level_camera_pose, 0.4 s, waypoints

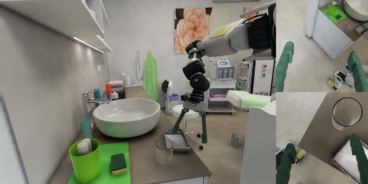R 210 344 553, -32 90 -31, -70 0 72, 124. L 331 -53 -225, -57 58 58, 66 -9 75, 124. Camera 1220, -1 22 97, 100 7 0
R552586388468590469430500572124 L583487194443558558566491575124

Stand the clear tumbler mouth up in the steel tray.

R529597389460590482460500591124
